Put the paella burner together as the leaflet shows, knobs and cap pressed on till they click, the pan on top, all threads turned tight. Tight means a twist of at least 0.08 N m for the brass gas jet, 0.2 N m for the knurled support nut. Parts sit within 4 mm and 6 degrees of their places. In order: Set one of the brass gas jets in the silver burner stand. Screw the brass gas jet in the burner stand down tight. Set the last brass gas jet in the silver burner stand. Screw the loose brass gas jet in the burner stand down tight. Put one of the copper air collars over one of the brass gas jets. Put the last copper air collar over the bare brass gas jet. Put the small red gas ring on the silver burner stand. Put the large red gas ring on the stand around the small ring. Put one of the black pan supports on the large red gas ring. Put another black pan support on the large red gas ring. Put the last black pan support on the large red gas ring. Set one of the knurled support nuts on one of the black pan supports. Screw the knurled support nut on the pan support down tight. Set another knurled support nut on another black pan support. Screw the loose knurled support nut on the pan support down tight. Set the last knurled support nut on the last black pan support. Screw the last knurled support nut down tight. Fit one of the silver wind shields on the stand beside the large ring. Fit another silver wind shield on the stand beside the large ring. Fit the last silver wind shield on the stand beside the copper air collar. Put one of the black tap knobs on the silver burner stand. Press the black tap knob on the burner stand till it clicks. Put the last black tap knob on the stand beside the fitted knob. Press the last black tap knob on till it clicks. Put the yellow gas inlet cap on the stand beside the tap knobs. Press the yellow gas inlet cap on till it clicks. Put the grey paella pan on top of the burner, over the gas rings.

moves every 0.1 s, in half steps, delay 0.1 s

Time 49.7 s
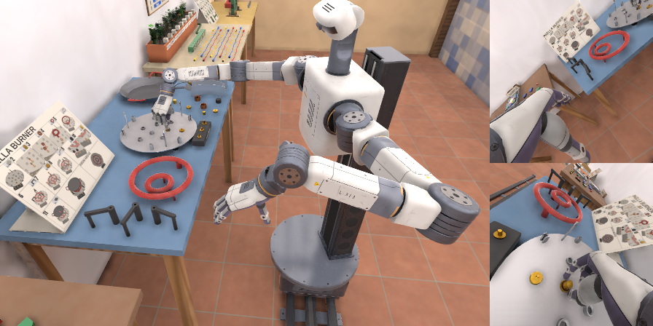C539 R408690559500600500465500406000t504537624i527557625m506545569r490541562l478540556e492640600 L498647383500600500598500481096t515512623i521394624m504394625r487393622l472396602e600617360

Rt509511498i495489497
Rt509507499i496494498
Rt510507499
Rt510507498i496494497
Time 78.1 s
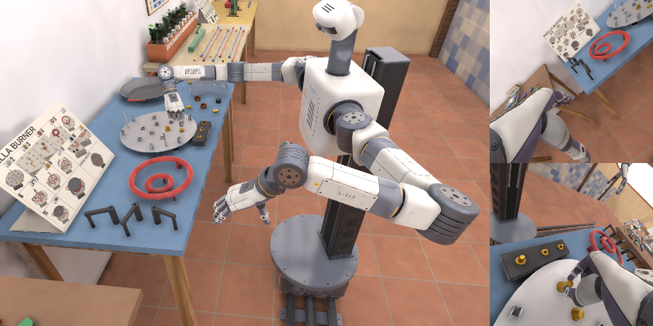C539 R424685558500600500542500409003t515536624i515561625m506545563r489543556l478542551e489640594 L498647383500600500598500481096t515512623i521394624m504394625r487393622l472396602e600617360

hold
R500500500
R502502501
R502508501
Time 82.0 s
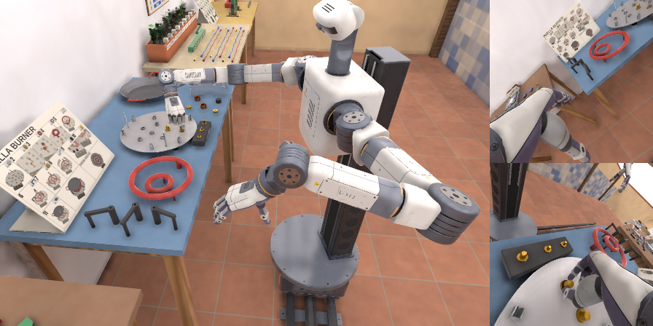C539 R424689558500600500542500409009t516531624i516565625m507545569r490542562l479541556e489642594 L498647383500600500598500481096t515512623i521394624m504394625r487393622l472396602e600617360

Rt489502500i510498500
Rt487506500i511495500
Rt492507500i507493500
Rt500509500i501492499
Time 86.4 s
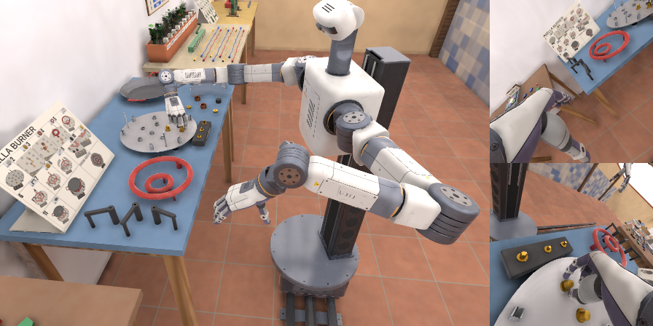C539 R424689558500600500542500409000t503538624i526556625m507545569r490542562l479541556e489642594 L498647383500600500598500481096t515512623i521394624m504394625r487393622l472396602e600617360

Rt510511498i495489497
Rt510507499i496494498
R501500498
Rt510507498i496495497
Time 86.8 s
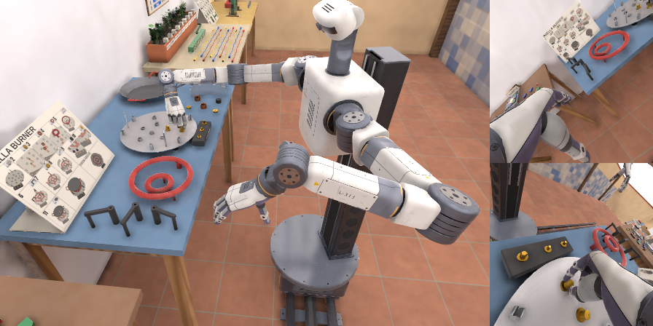C539 R424689558500600500542500409000t506537625i523556625m507545569r490542562l479541556e489642594 L498647383500600500598500481096t515512623i521394624m504394625r487393622l472396602e600617360

Rt510509497
Rt511509497i496493497
Rt510510496i496492497
Rt510511496
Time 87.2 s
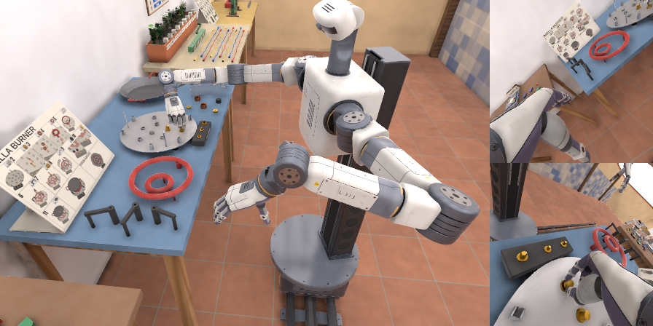C539 R424690558500600500542500409003t511535625i518559625m507545569r490542562l479541556e489642594 L498647383500600500598500481096t515512623i521394624m504394625r487393622l472396602e600617360

hold
Rt507513496
Rt503499500i499503500
Rt502496500i499506500
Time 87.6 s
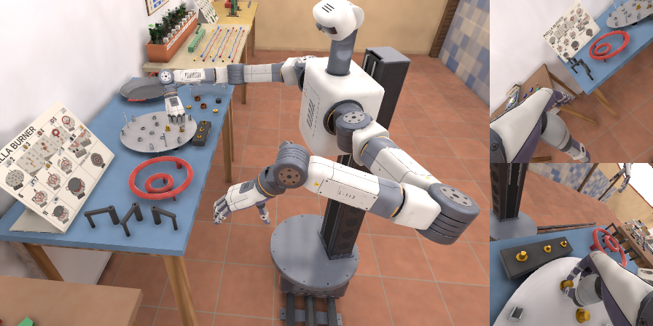C539 R424690558500600500542500409004t515534625i516561625m507545569r490542562l479541556e489642594 L498647383500600500598500481096t515512623i521394624m504394625r487393622l472396602e600617360

Rt500496500
Rt495498500i504503500
Rt489502500i508498500
Rt487505500i511495500
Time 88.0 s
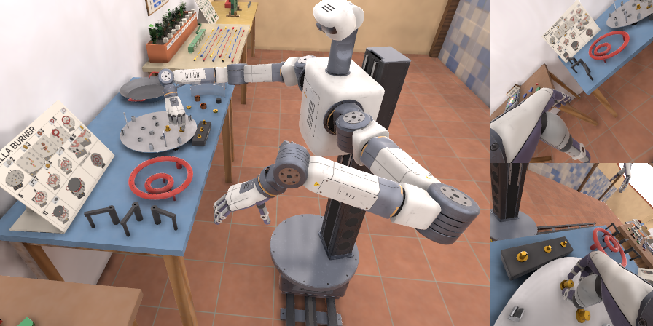C539 R424690558500600500542500409008t508532625i522564625m507545569r490542562l479541556e489642594 L498647383500600500598500481096t515512623i521394624m504394625r487393622l472396602e600617360

Rt491507499i508493499
Rt498508499i502493499
Rt506510499i497491498
Rt509511498i495489497
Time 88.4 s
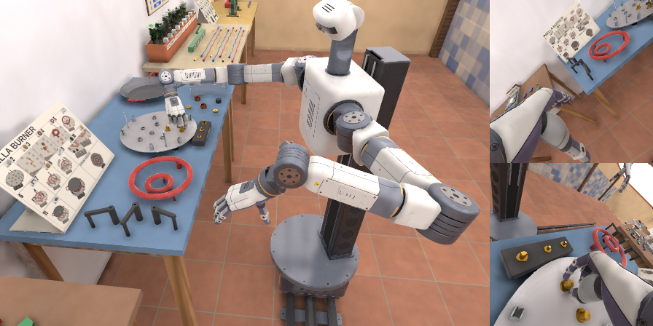C539 R424690558500600500542500409000t503538624i526556624m507545569r490542562l479541556e489642594 L498647383500600500598500481096t515512623i521394624m504394625r487393622l472396602e600617360

Rt510508499i496493498
Rt510507499
Ri497494498
Rt510508497i496494497
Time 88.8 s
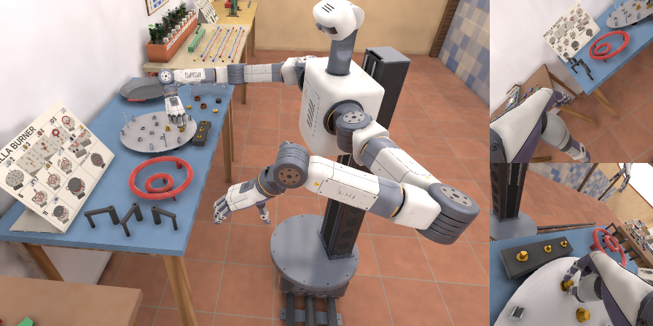C539 R424689558500600500542500409000t506537625i523556625m507545569r490542562l479541556e489642594 L498647383500600500598500481096t515512623i521394624m504394625r487393622l472396602e600617360

Rt511509497
Rt511510496i496493496
Rt510511496i496492497
Rt509512496
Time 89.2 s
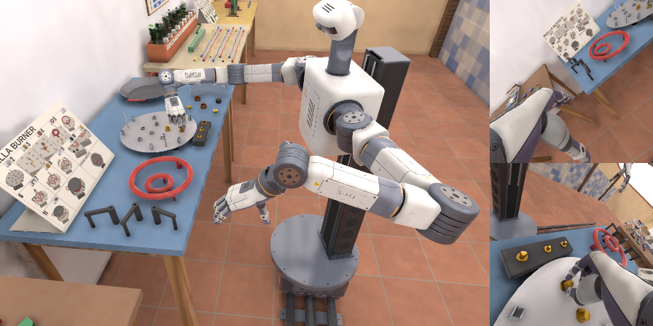C539 R424690558500600500542500409002t511535624i518560625m507545569r490542562l479541556e489642594 L498647383500600500598500481096t515512623i521394624m504394625r487393622l472396602e600617360

R500500500
Rt503500499i499501500
Rt502497499i499504500
Rt501496500i499505500
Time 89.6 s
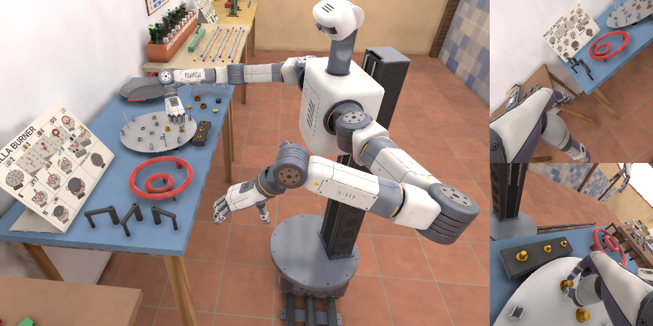C539 R424690558500600500542500409006t515533624i515562625m507545569r490542562l479541556e489642594 L498647383500600500598500481096t515512623i521394624m504394625r487393622l472396602e600617360

Rt498498500i502503500
Rt492500500i507501500
Rt488504500i511497500
Rt489506500i511494500
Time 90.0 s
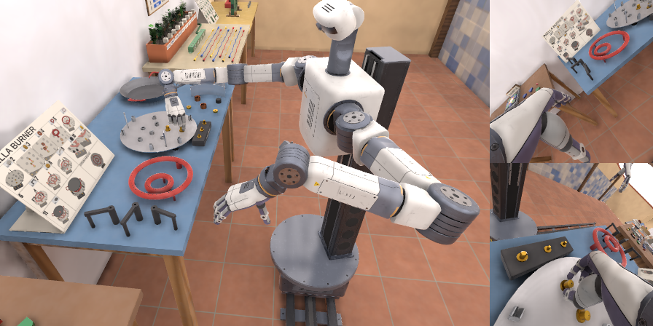C539 R424690558500600500542500409006t506533624i524563625m507545569r490542562l479541556e489642594 L498647383500600500598500481096t515512623i521394624m504394625r487393622l472396602e600617360

Rt495507500i505493500
Rt503509499i499491498
Rt508511499i494489497
Rt510508499
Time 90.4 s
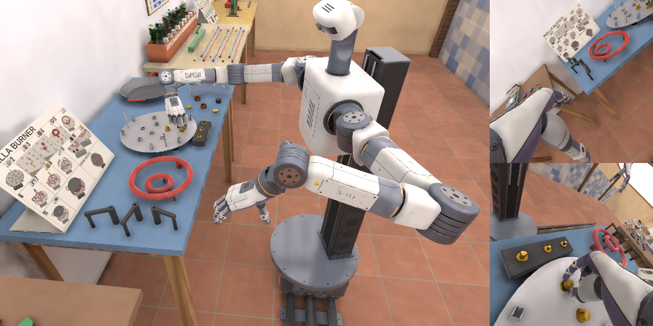C539 R424690558500600500542500409000t504539624i525555624m507545569r490542562l479541556e489642594 L498647383500600500598500481096t515512623i521394624m504394625r487393622l472396602e600617360

Rt510507499i497495498
Ri497495498
Rt510508498
Rt510509497i496494497
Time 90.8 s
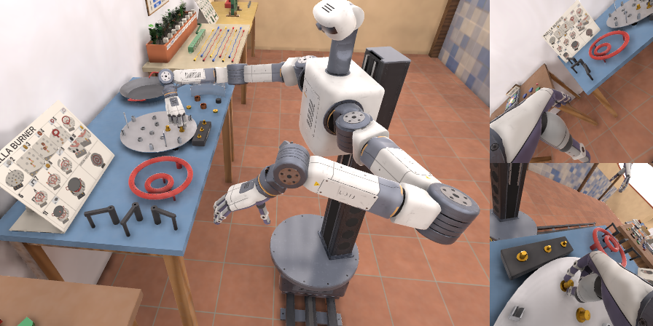C539 R424690558500600500542500409000t507537625i522557625m507545569r490542562l479541556e489642594 L498647383500600500598500481096t515512623i521394624m504394625r487393622l472396602e600617360

Rt510510497i496493497
Rt510511496i496492496
Rt509512496i497491497
hold
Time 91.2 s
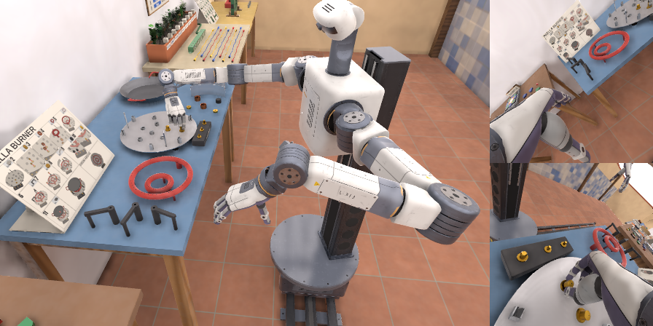C539 R424690558500600500542500409003t514535625i517560625m507545569r490542562l479541556e489642594 L498647383500600500598500481096t515512623i521394624m504394625r487393622l472396602e600617360

Rt503500499i498501500
Rt502498499i499503500
Rt501496500i499505500
Rt499497500i500504500
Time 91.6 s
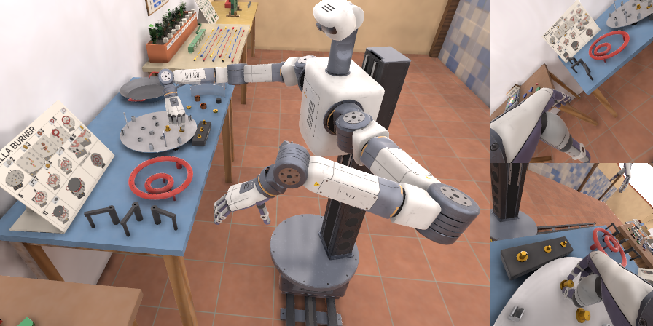C539 R424690558500600500542500409007t516533624i515563625m507545569r490542562l479541556e489642594 L498647383500600500598500481096t515512623i521394624m504394625r487393622l472396602e600617360

Rt494499500i505502500
Rt489502500i510498500
Rt488505500i512494500
Rt492507499i507493499
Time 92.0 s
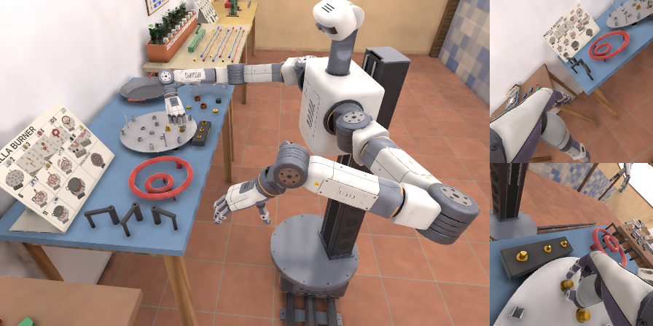C539 R424690558500600500542500409005t504534625i527562626m507545569r490542562l479541556e489642594 L498647383500600500598500481096t515512623i521394624m504394625r487393622l472396602e600617360

Rt500509499i501492498
Rt507511499i496490498
Rt509511498i495489497
Rt510507499i496494498
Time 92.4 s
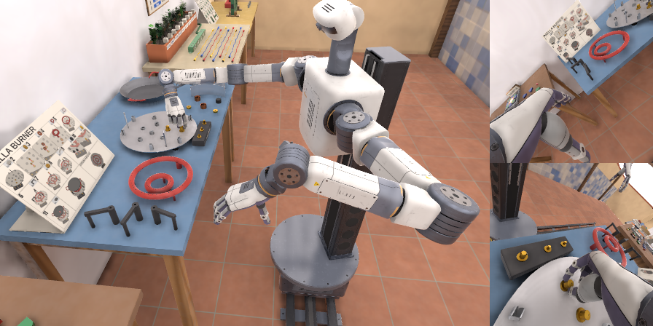C539 R424690558500600500542500409000t505539624i525555625m507545569r490542562l479541556e489642594 L498647383500600500598500481096t515512623i521394624m504394625r487393622l472396602e600617360

hold
Rt510507499i496495498
Rt510508497i496494497
Rt511509497i496494497
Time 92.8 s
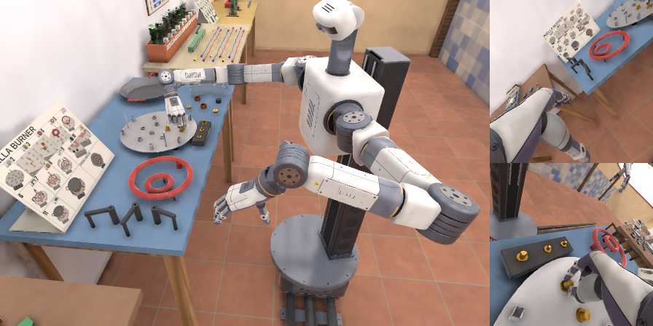C539 R424689558500600500542500409000t507537625i522557625m507545569r490542562l479541556e489642594 L498647383500600500598500481096t515512623i521394624m504394625r487393622l472396602e600617360

R500502500i496493497
Rt510511496
Rt509512496i498490497
hold
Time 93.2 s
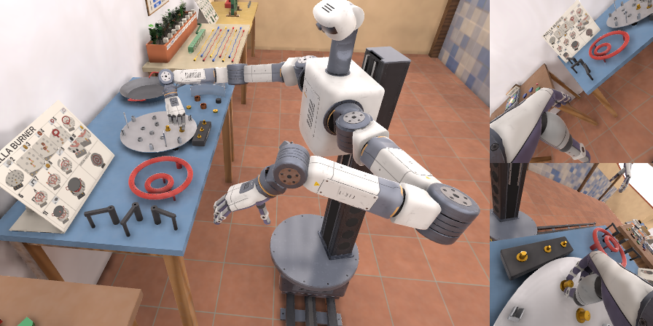C539 R424690558500600500542500409003t513535625i517560625m507545569r490542562l479541556e489642594 L498647383500600500598500481096t515512623i521394624m504394625r487393622l472396602e600617360

Rt503500500i498502500
Rt502496500i499505500
hold
Rt496498500i503503500
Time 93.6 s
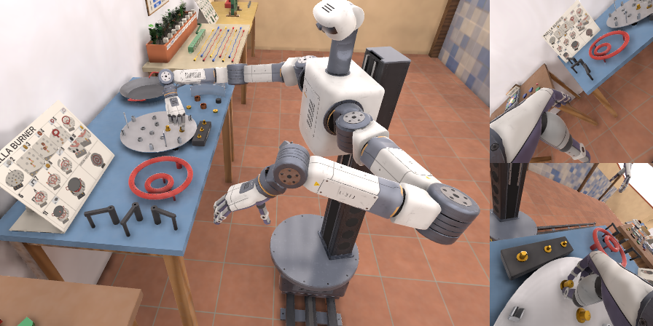C539 R424690558500600500542500409009t516531625i515564625m507545569r490542562l479541556e489642594 L498647383500600500598500481096t515512623i521394624m504394625r487393622l472396602e600617360

Rt491501500i508500500
Rt487504500i511496500
Rt490506500i510494500
Rt497508499i504493499
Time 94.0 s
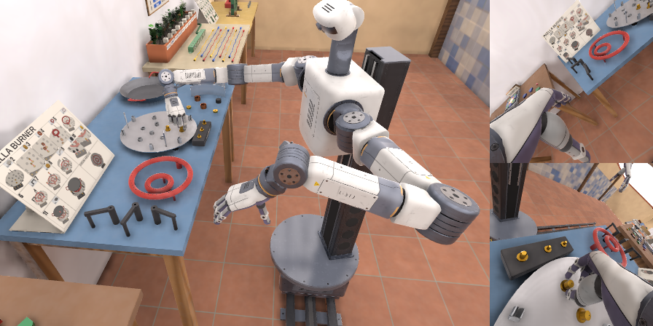C539 R424690558500600500542500409003t502535625i528560625m507545569r490542562l479541556e489642594 L498647383500600500598500481096t515512623i521394624m504394625r487393622l472396602e600617360

Rt505510499i498491498
Rt509511498i495489497
Rt510508499i495493498
hold
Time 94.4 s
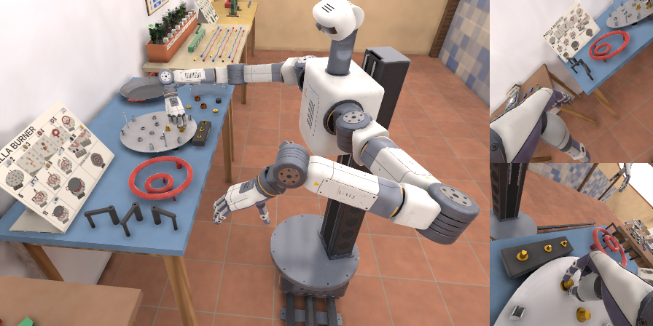C539 R424690558500600500542500409000t505538625i524555625m507545569r490542562l479541556e489642594 L498647383500600500598500481096t515512623i521394624m504394625r487393622l472396602e600617360

Rt510507498
Rt510508497i497494497
Rt510509497i496494497
Rt510510497i496493497
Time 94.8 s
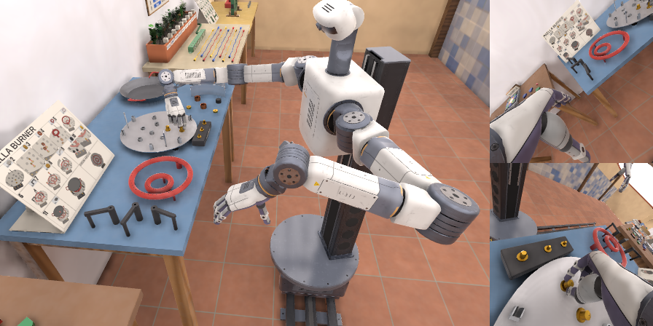C539 R424690558500600500542500409000t508536625i522558625m507545569r490542562l479541556e489642594 L498647383500600500598500481096t515512623i521394624m504394625r487393622l472396602e600617360

Rt510511496i496492497
hold
Rt508512496
Rt503501499i498501500
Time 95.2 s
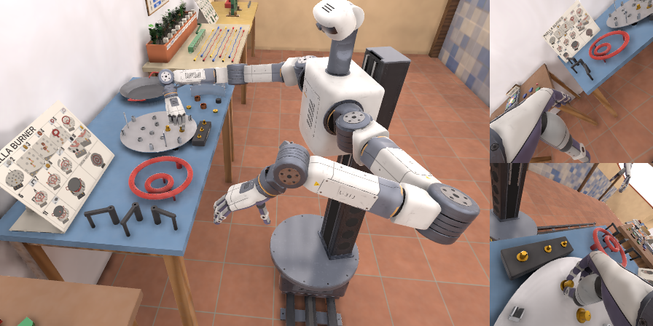C539 R424690558500600500542500409003t514535625i517560625m507545569r490542562l479541556e489642594 L498647383500600500598500481096t515512623i521394624m504394625r487393622l472396602e600617360

Rt502498500i499504500
Rt501496500i499505500
Rt498497500i501504500
Rt493499500i506501500
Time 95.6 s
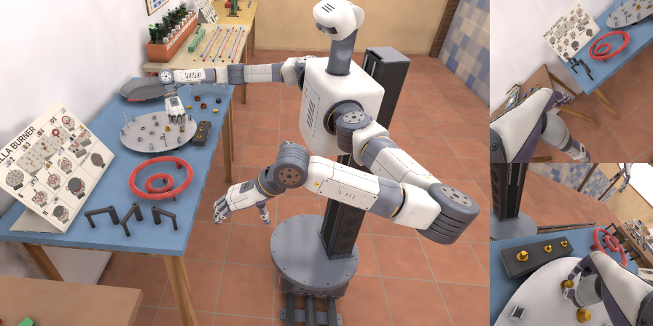C539 R424690558500600500542500409009t516531625i516565625m507545569r490542562l479541556e489642594 L498647383500600500598500481096t515512623i521394624m504394625r487393622l472396602e600617360

Rt488503500i510497500
Rt488506500i511494500
Rt493507499i506494499
Rt502509499i500492499
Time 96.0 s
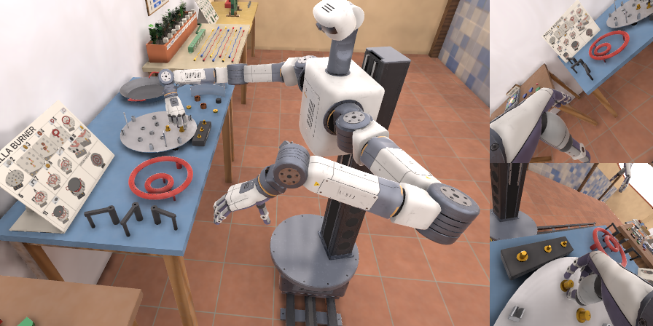C539 R424690558500600500542500409002t502536625i528560625m507545569r490542562l479541556e489642594 L498647383500600500598500481096t515512623i521394624m504394625r487393622l472396602e600617360

Rt508511498i495490497
Rt510511498i495489497
Rt510507499i497494498
Ri497495498
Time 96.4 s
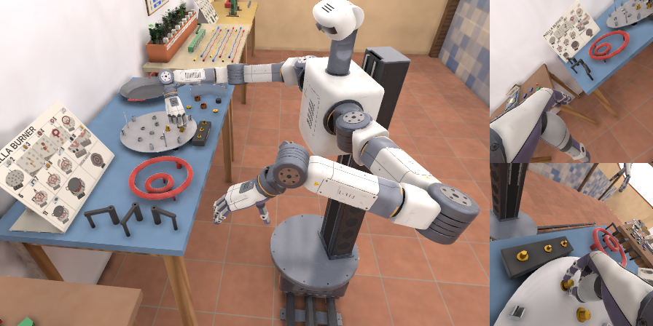C539 R424690558500600500542500409000t505539624i524555625m507545569r490542562l479541556e489642594 L498647383500600500598500481096t515512623i521394624m504394625r487393622l472396602e600617360

Rt510507498i496495497
Rt511508497i496494497
Ri496493497
Rt510510497i496492497
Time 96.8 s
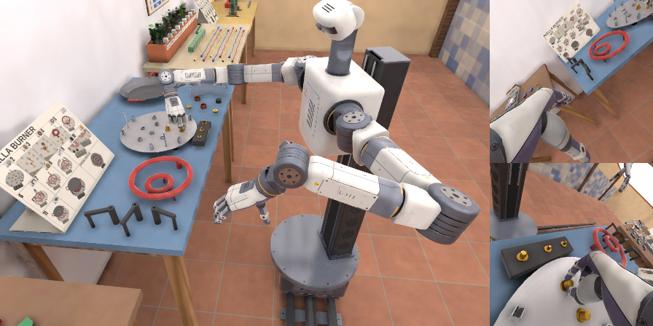C539 R424690558500600500542500409001t509536624i521558625m507545569r490542562l479541556e489642594 L498647383500600500598500481096t515512623i521394624m504394625r487393622l472396602e600617360

Rt509511496
Rt508512496i498491497
hold
Rt502499499i499503500
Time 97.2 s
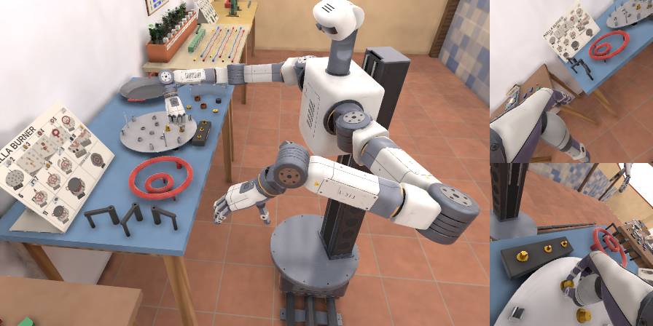C539 R424690558500600500542500409003t516535625i516560625m507545569r490542562l479541556e489642594 L498647383500600500598500481096t515512623i521394624m504394625r487393622l472396602e600617360

Rt501496499i499506500
Rt499496500
Rt494498500i504503500
Rt489501500i509498500
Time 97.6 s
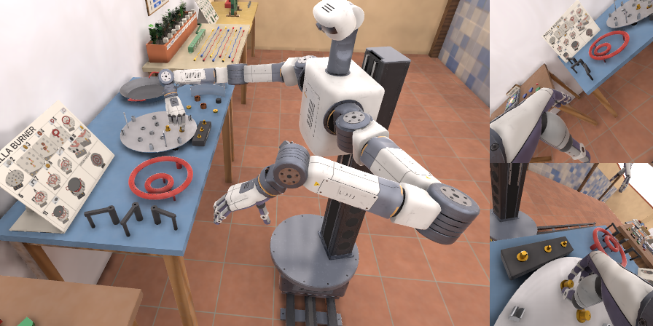C539 R424690558500600500542500409010t513531624i518565625m507545569r490542562l479541556e489642594 L498647383500600500598500481096t515512623i521394624m504394625r487393622l472396602e600617360

Rt487505500i511495500
Rt491507500i508493500
Rt498508500i502493499
Rt506510499i497490498
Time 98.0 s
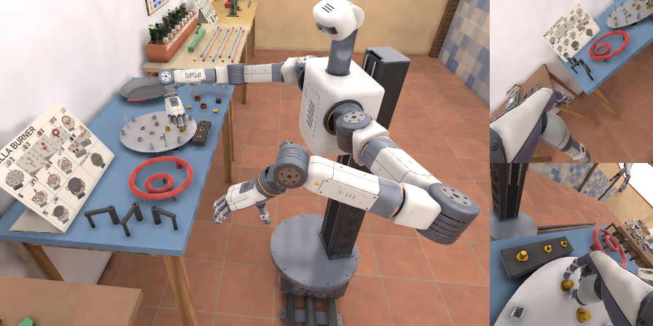C539 R424690558500600500542500409000t503537624i527559625m507545569r490542562l479541556e489642594 L498647383500600500598500481096t515512623i521394624m504394625r487393622l472396602e600617360

Rt509511498i495489497
Rt510508499i496494498
Rt510507499
Ri497495497
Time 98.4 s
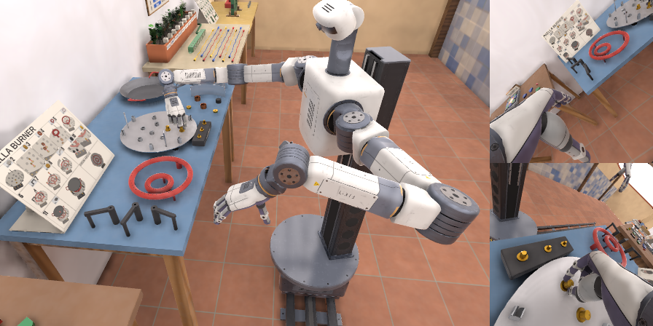C539 R424690558500600500542500409000t505538625i524556625m507545569r490542562l479541556e489642594 L498647383500600500598500481096t515512623i521394624m504394625r487393622l472396602e600617360

Rt510508497i496494497
Rt511509497
Rt511510496i496492497
Ri497492497
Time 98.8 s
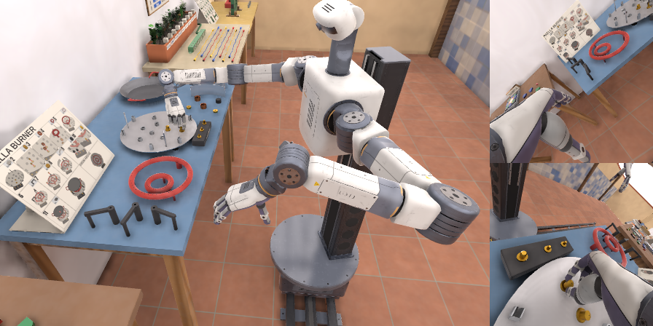C539 R424690558500600500542500409002t510535625i519559625m507545569r490542562l479541556e489642594 L498647383500600500598500481096t515512623i521394624m504394625r487393622l472396602e600617360

Rt509512496i497491497
hold
Rt503500499i498502500
Rt502497499i499504500
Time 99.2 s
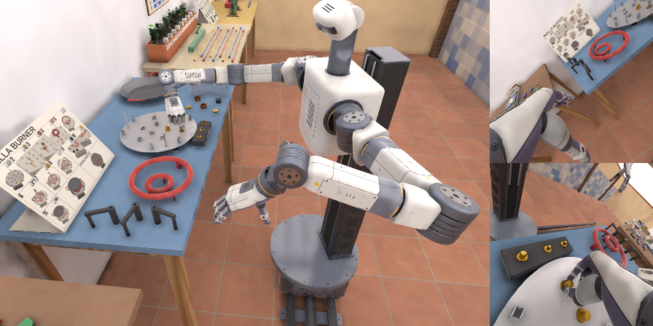C539 R424690558500600500542500409004t515534625i515561625m507545569r490542562l479541556e489642594 L498647383500600500598500481096t515512623i521394624m504394625r487393622l472396602e600617360

R500502500t502496500i500505500
Rt498497500i502503500
Rt492500500i507501500
Rt488504500i511497500
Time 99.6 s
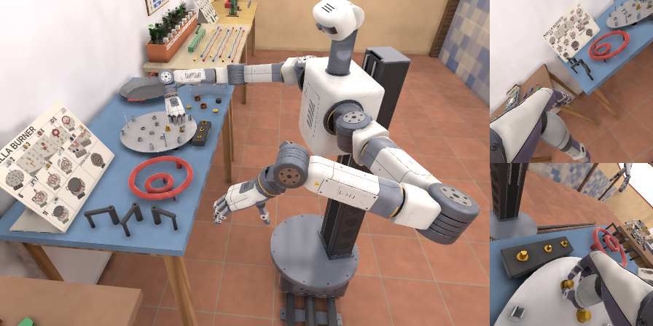C539 R424690558500600500542500409009t513531624i518565625m507545569r490542562l479541556e489643594 L498647383500600500598500481096t515512623i521394624m504394625r487393622l472396602e600617360

Rt488506500i510494500
Rt495507500i505493500
Rt503509499i499491498
Rt509511498i495489497
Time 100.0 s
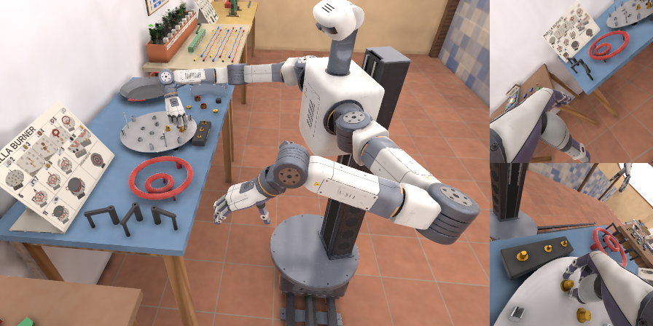C539 R424690558500600500542500409000t504538624i526555624m507545569r490542562l479541556e489643594 L498647383500600500598500481096t515512623i521394624m504394625r487393622l472396602e600617360

Rt510508499
Ri496495498
Rt510507499
Rt510508498i497494497
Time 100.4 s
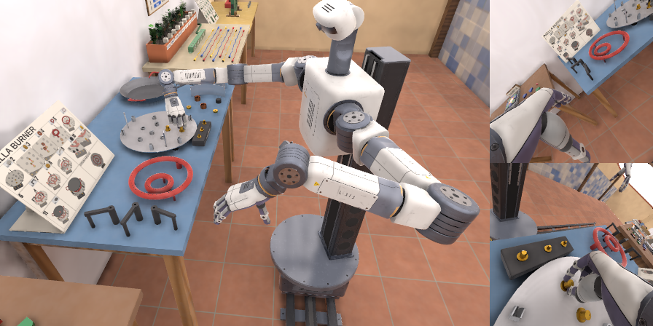C539 R424690558500600500542500409000t506538625i523556625m507545569r490542562l479541556e489642594 L498647383500600500598500481096t515512623i521394624m504394625r487393622l472396602e600617360

Rt510509497i496494497
Rt510510497i496493497
Rt510510496i496492497
Rt509511496i497491497
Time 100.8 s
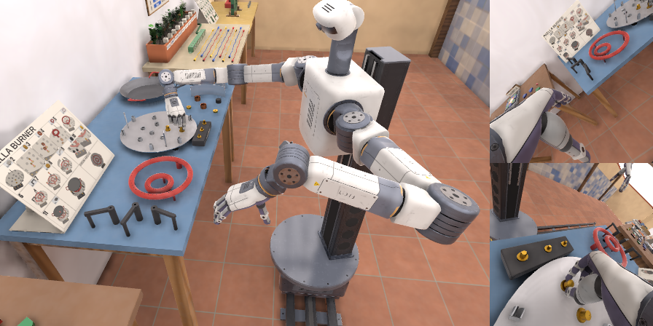C539 R424690558500600500542500409003t511535625i518559625m507545569r490542562l479541556e489643594 L498647383500600500598500481096t515512623i521394624m504394625r487393622l472396602e600617360

Rt508512496
Rt504501500i498501500
Rt503498500i499503500
Rt502496500i499505500
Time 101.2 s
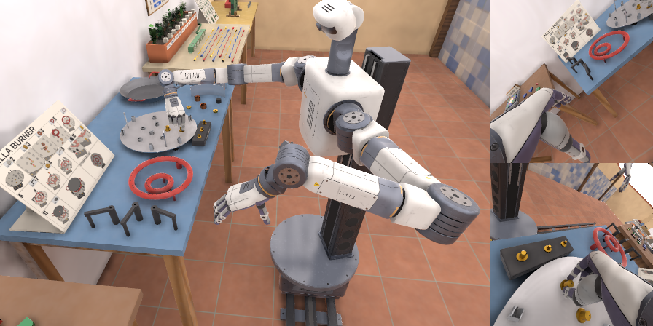C539 R424690558500600500542500409005t515533625i516562625m507545569r490542562l479541556e489643594 L498647383500600500598500481096t515512623i521394624m504394625r487393622l472396602e600617360

Rt499497499i500504499
Rt494499500i505502500
Rt489503500i510498500
Rt488506500i512495500
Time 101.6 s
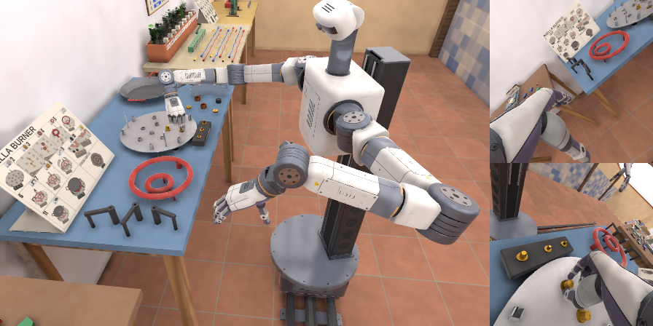C539 R424690558500600500542500409007t508532625i523564625m507545569r490542562l479541556e489642594 L498647383500600500598500481096t515512623i521394624m504394625r487393622l472396602e600617360

Rt492507499i507493499
Rt500508499i501492499
Rt506510499i496490498
Rt509511498i495489497
